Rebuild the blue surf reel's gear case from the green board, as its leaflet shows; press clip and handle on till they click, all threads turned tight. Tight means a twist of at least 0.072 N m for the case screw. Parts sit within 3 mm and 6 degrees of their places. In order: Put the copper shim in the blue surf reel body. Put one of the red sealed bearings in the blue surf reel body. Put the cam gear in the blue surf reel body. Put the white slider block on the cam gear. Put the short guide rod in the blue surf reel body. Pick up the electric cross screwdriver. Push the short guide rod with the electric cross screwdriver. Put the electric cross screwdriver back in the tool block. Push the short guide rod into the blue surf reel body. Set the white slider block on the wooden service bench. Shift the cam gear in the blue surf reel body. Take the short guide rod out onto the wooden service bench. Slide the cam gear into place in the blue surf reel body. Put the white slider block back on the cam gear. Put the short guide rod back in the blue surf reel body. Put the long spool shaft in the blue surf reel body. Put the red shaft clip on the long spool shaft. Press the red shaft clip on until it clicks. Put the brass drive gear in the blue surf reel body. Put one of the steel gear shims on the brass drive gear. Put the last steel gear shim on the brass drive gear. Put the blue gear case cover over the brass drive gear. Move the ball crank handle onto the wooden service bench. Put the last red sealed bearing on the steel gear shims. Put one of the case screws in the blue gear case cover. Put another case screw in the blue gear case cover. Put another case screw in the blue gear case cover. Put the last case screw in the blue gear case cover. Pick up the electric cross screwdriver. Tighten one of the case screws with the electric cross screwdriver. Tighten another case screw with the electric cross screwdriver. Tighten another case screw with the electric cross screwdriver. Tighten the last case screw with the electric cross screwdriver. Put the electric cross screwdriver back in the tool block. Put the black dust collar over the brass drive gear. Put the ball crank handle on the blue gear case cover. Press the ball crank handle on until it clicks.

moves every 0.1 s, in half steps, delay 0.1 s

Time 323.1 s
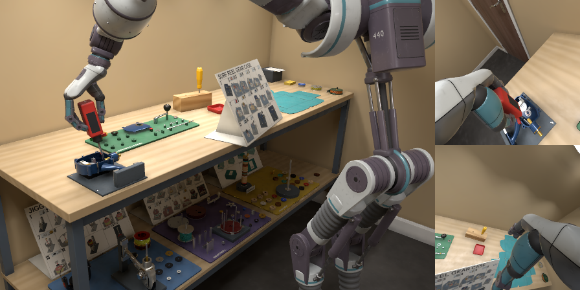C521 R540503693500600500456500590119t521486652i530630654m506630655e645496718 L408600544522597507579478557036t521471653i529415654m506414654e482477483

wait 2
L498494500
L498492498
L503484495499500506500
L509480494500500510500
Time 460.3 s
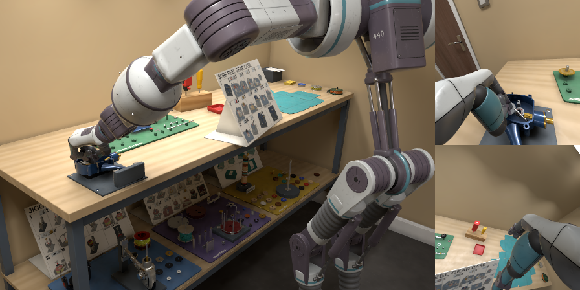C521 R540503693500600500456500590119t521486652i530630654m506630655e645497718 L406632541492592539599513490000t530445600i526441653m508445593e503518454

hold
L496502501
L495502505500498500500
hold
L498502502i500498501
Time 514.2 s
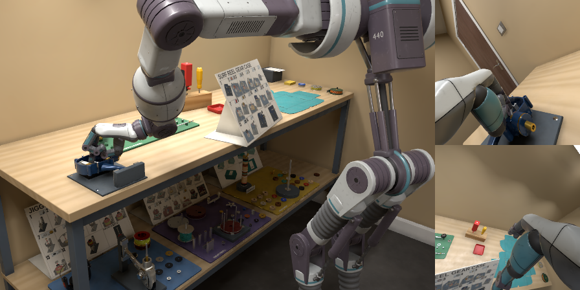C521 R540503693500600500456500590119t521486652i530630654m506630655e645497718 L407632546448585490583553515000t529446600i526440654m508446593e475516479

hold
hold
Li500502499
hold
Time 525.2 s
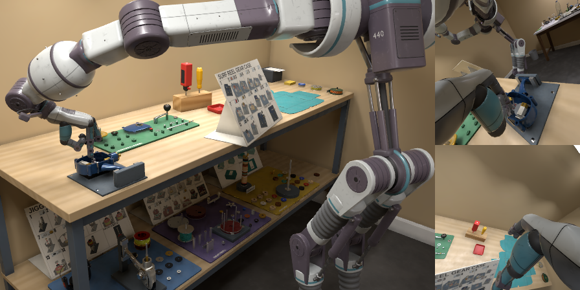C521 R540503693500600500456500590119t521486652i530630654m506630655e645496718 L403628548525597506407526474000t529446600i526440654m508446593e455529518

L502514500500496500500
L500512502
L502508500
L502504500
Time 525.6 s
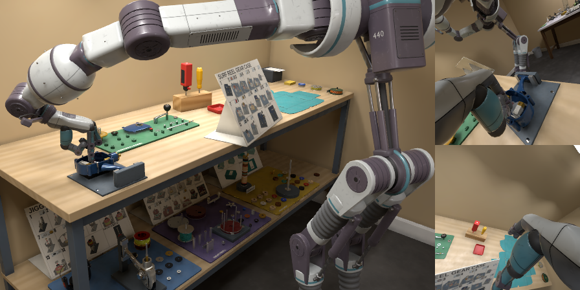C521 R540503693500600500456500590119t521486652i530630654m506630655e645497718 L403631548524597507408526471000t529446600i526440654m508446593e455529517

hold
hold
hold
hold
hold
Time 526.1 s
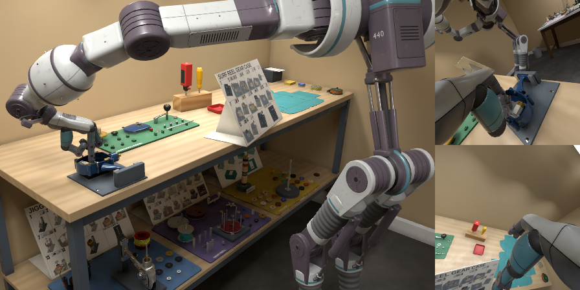C521 R540503693500600500456500590119t521486652i530630654m506630655e645496718 L403631548524597507408525471000t529446600i526440654m508446593e455529517

hold
L500502500
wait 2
L500502500
hold
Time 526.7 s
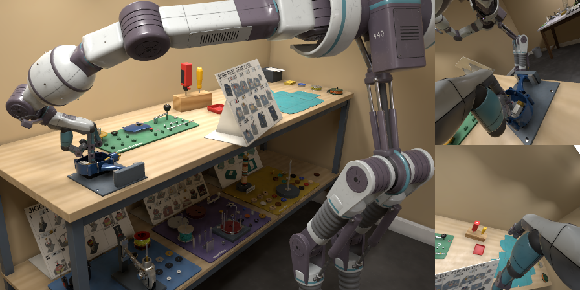C521 R540503693500600500456500590119t521486652i530630654m506630655e645496718 L403632548524597507408525471000t529446600i526440654m508446593e455530518

hold
hold
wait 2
L502500502
L502498502
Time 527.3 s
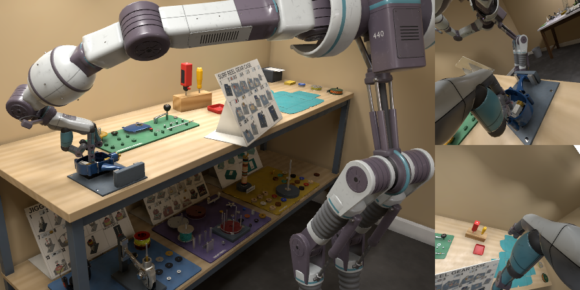C521 R540503693500600500456500590119t521486652i530630654m506630655e645496718 L403632548524597507408525471000t529446600i526440654m508446593e455530518

Li499500500
L502500502
hold
L502500502
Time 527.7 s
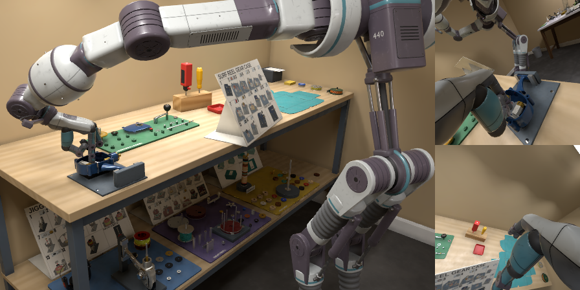C521 R540503693500600500456500590119t521486652i530630654m506630655e645496718 L404632548524597507408525471000t529446600i526441653m508446593e455529517

hold
Li499498501
hold
Li499497501
hold
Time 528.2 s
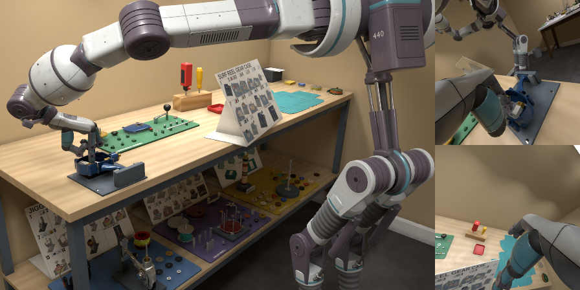C521 R540503693500600500456500590119t521486652i530630654m506630655e645496718 L404632548524597507408525471000t529446600i526442653m508446593e455529517

hold
L502500500
L502500500500496500500i499496501
L504500497500494500500
L504500497500494500500
L504498497500496500500
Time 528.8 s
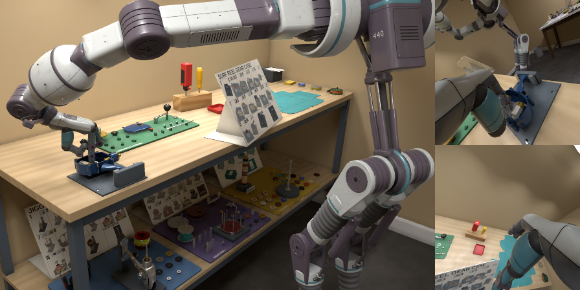C521 R540503693500600500456500590119t521486652i530630654m506630655e645496718 L404632547524597508408525469000t529446600i526442653m508446593e455529516

L504498497500496500500i499495502
L506498497500492502500
L506498497500492502500
L503498495501492504500i499500500
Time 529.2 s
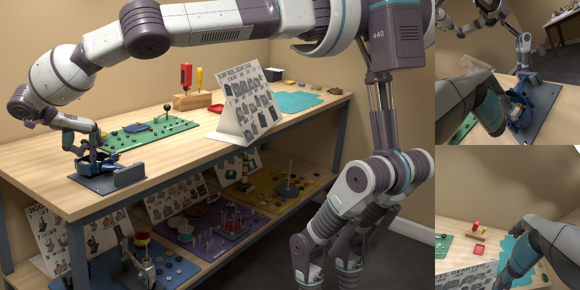C521 R540503693500600500456500590119t521486652i530630654m506630655e645497718 L405631547523597508410525465000t529446600i526439654m508446593e456528513

L503498495499490504500i500502499
L503496495498490502500i500503499
L504496497498492502500
Li500501500
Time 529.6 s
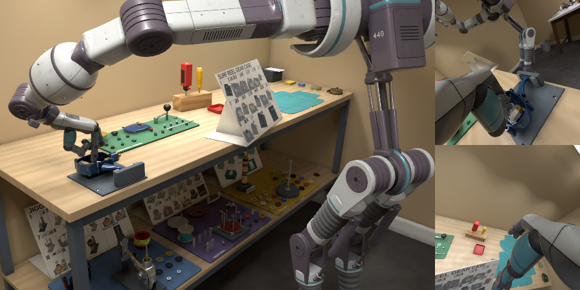C521 R540503693500600500456500590119t521486652i530630654m506630655e645496718 L405631546520598509412522459000t529446600i526440654m508446593e458525509

hold
hold
hold
hold
hold
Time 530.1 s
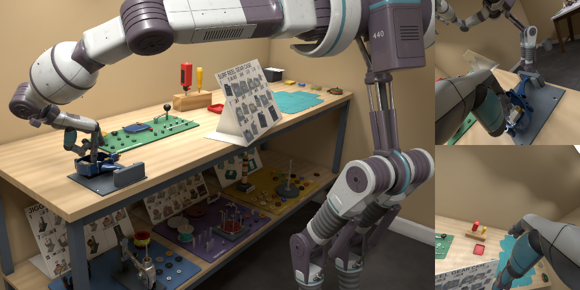C521 R540503693500600500456500590119t521486652i530630654m506630655e645496718 L405631546519598509412521457000t529446600i526440654m508446593e458525507

L498500498
L496502499500502500500
L492502502500510500500
L491502506500518500500
L495504505500520498500
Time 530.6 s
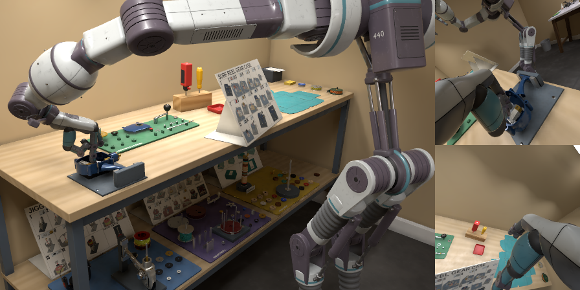C521 R540503693500600500456500590119t521486652i530630654m506630655e645496718 L405631546519598509411521460000t529446600i526440654m508446593e457525509

L499504506500516498500
L501504504500510500500
hold
L502502500
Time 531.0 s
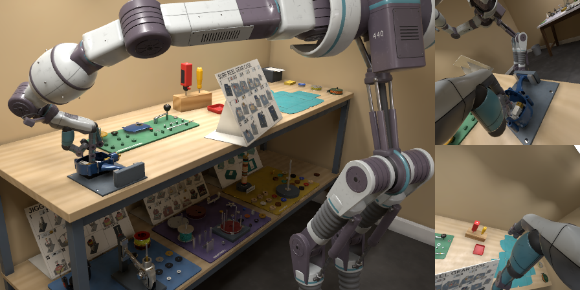C521 R540503693500600500456500590119t521486652i530630654m506630655e645496718 L404632547521598507407522470000t529446600i526440654m508446593e456527514

hold
L502500502
L502500502
L502500502
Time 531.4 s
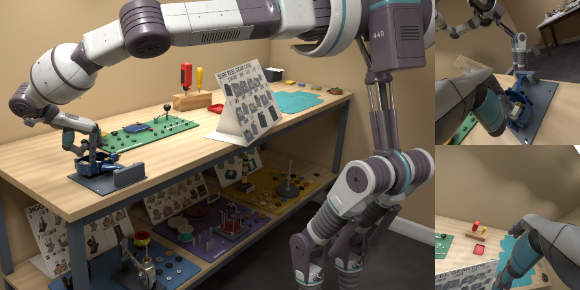C521 R540503693500600500456500590119t521486652i530630654m506630655e645496718 L404632547521598507407522471000t529446600i526440654m508446593e456527513

L502500500
L502500500
L502500500
hold
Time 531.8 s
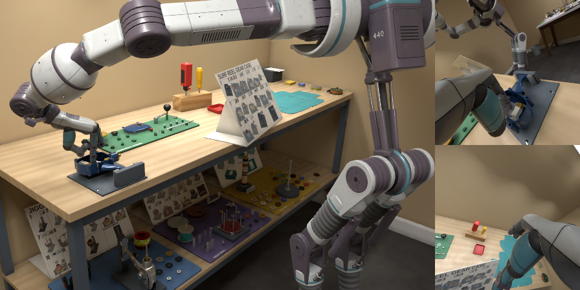C521 R540503693500600500456500590119t521486652i530630654m506630655e645496718 L405632547521598507407522471000t529446600i526440654m508446593e456527513

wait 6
L498500500
hold
L498500498
hold
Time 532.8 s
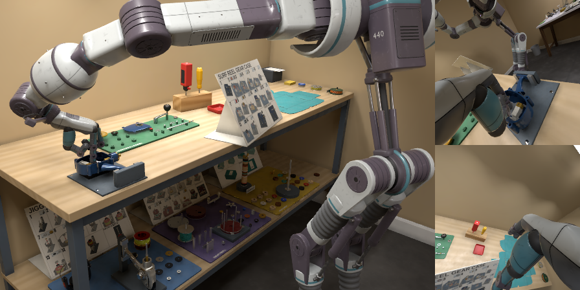C521 R540503693500600500456500590119t521486652i530630654m506630655e645496718 L405632547521598507407522471000t529446600i526440654m508446593e456527513

L500500500
hold
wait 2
L500496498
L500492498
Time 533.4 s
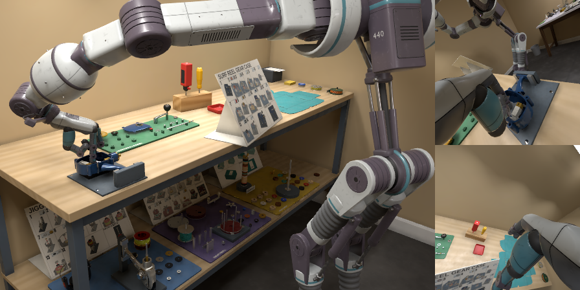C521 R540503693500600500456500590119t521486652i530630654m506630655e645496718 L405632547521598507407522471000t529446600i526440654m508446593e456527513

L498486498500504498500
L498484500501508496500
L496484509501512496500
L492486514501512494500
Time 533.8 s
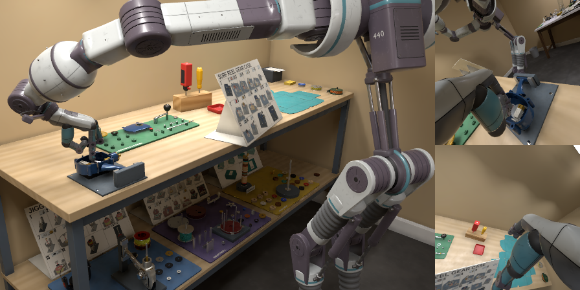C521 R540503693500600500456500590119t521486652i530630654m506630655e645496718 L404629547523597506406524474000t529446600i526440654m508446593e456527514

L489492518501512494500e489508541
L487498517501510496500
L490498514500506498500
hold
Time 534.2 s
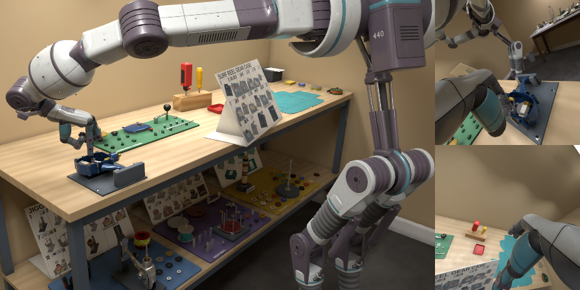C521 R540503693500600500456500590119t521486652i530630654m506630655e645496718 L402627551527596505405527482000t529446600i526440654m508446593e454529521

hold
hold
hold
hold
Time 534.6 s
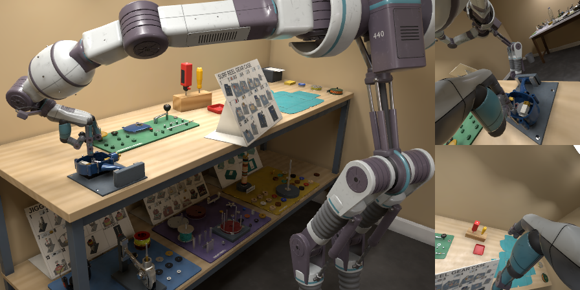C521 R540503692500600500456500590119t521486652i530630654m506630655e645496718 L402627550527596505405527482000t529446600i526440654m508446593e453529522

L513502506500492500500
L528502509500486500500
L532502510
L529504511
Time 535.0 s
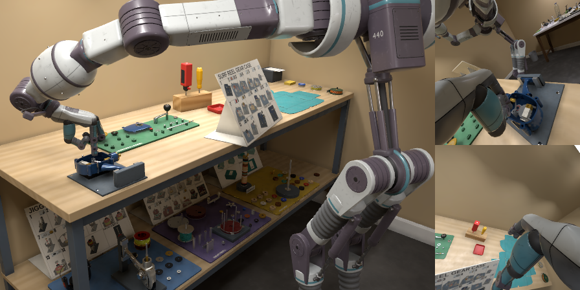C521 R540503693500600500456500590119t521486652i530630654m506630655e645497718 L406627552526596506407527477000t529446600i526440654m508446593e454528518

L516512509
L505518503
L498520502
L500516500
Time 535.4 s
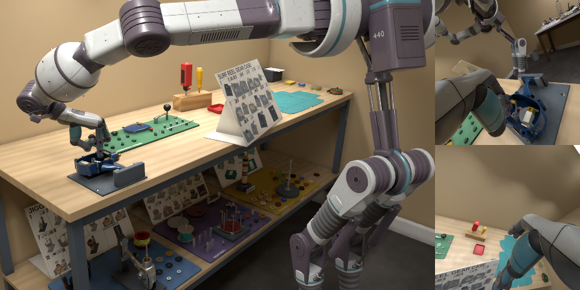C521 R540503693500600500456500590119t521486652i530630654m506630655e645497718 L409630553526596506407527477000t529446600i526440654m508446593e455527515

L500510498
L499506496
L501502496
L501502496
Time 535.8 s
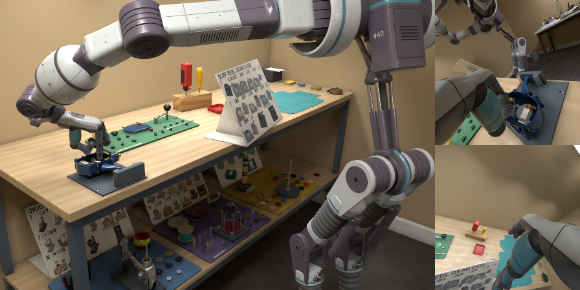C521 R540503693500600500456500590119t521486652i530630654m506630655e645496718 L409632553527596506407527477000t529446600i526440654m508446593e455528517

L499500496
L499500496
L501500496
L501500496
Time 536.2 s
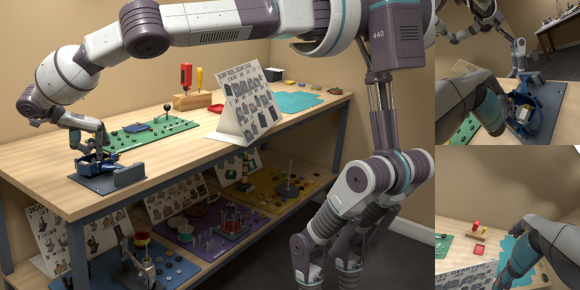C521 R540503693500600500456500590119t521486652i530630654m506630655e645496718 L409632552527596506407527477000t529446600i526440654m508446593e455528517

L499500496
L499500496
L499500496
L499500496
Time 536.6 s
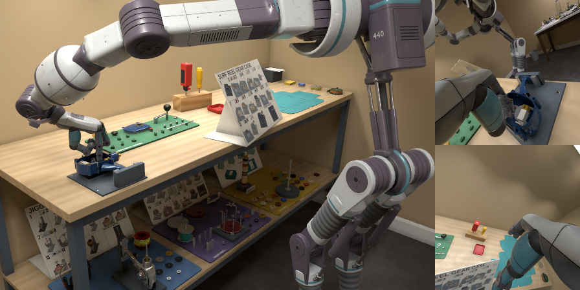C521 R540503693500600500456500590119t521486652i530630654m506630655e645496718 L409632551527596506407527477000t529446600i526440654m508446593e455528516

hold
hold
hold
hold
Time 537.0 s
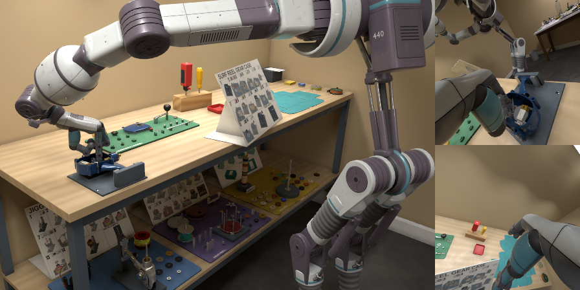C521 R540503693500600500456500590119t521486652i530630654m506630655e645496718 L409632551527596506407527477000t529446600i526440654m508446593e455528516

L498496502
L499490504
L499484504
L496480503
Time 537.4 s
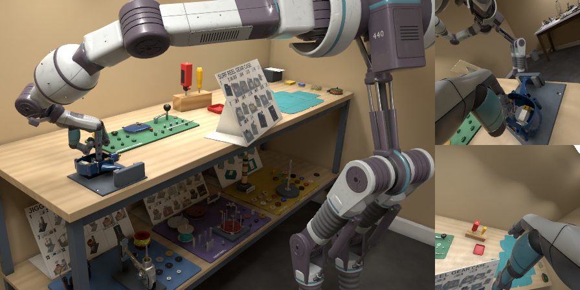C521 R540503693500600500456500590119t521486652i530630654m506630655e645496718 L408631551527596506407527477000t529446600i526440654m508446593e455528516

L494480503
L496486503
hold
L500500500
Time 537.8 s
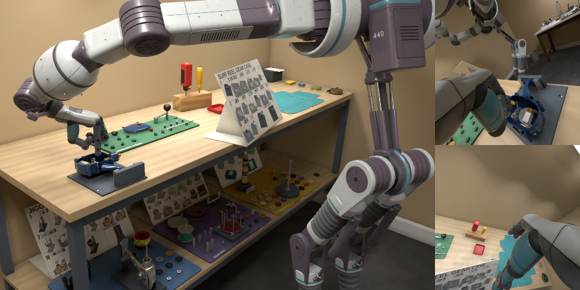C521 R540503693500600500456500590119t521486652i530630654m506630655e645496718 L408627552526596506407527477000t529446600i526440654m508446593e455527515

hold
hold
L490500492502500491500
L481498485503502485500
L478502480504502487500
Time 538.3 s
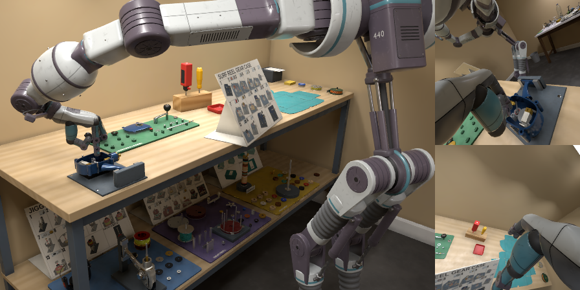C521 R540503692500600500456500590119t521486652i530630654m506630655e645496718 L406627551530595507408531477000t529446600i526440654m508446593e455528517

L481504477501502496500
L489506484
L495508495
L498512500
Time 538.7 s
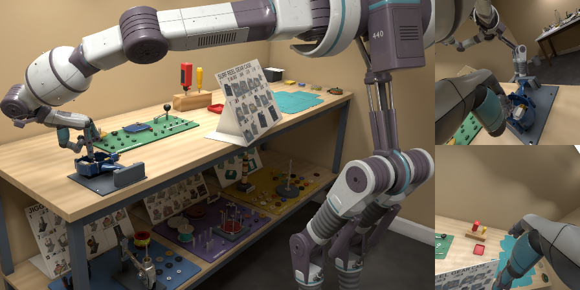C521 R540503693500600500456500590119t521486652i530630654m506630655e645496718 L403628547534594508409535478000t529446600i526440654m508446593e453533524

L498514502
L498512502
L498510500
hold
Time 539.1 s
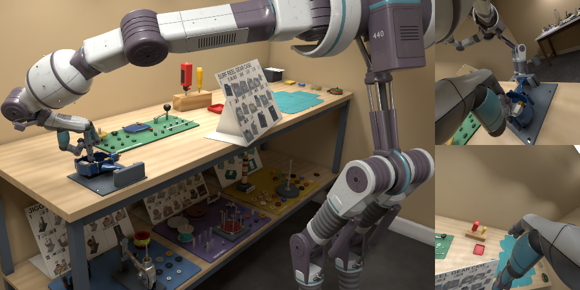C521 R540503693500600500456500590119t521486652i530630654m506630655e645497718 L403631547534594508409535478000t529446600i526440654m508446593e453535527

hold
hold
hold
hold
L500502500
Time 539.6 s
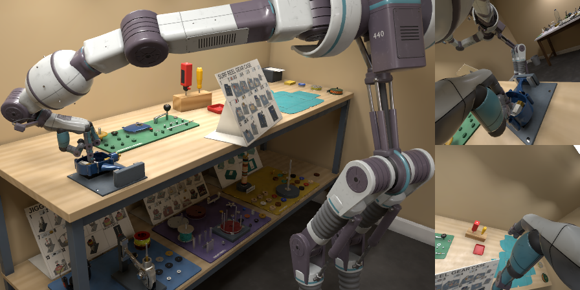C521 R540503693500600500456500590119t521486652i530630654m506630655e645496718 L403631547534594508409535479000t529446600i526440654m508446593e453536527

hold
L500502500
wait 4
L500502500
hold
